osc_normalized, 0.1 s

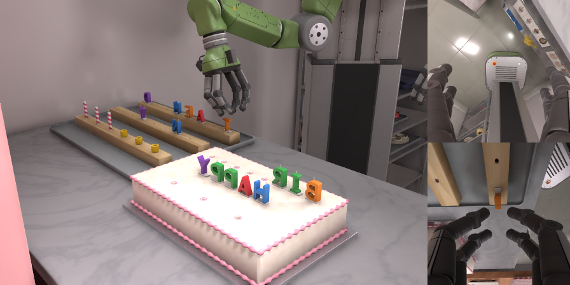R 262 -383 99, 25 24 -94, -69 72 0, 24, tips 18 -20 147, 18 20 146, -18 19 147, -18 -19 147. L 378 87 159, 0 0 -100, 0 -100 0, 126, tips 18 74 147, 18 -74 147, -18 -74 147, -18 74 147. Base. Camera 1308 -377 414, -93 -5 -36, -4 100 -1

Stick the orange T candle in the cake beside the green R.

[0.000, -0.001, -0.043, 0.000, 0.000, 0.000, 0.63, 0.000, 0.000, 0.000, 0.000, 0.000, 0.000, 0.000, 0.000, 0.000, 0.000, 0.000, 0.000, 0.000, 0.000, 0.000, 0.000, 0.000, 0.000, -1.00, 0.000, 0.000, 0.000, 0.000, 0.000, 0.000, 0.000, 0.000, 0.000, 0.000, 0.000, 0.000, 0.000, 0.000, 0.000]
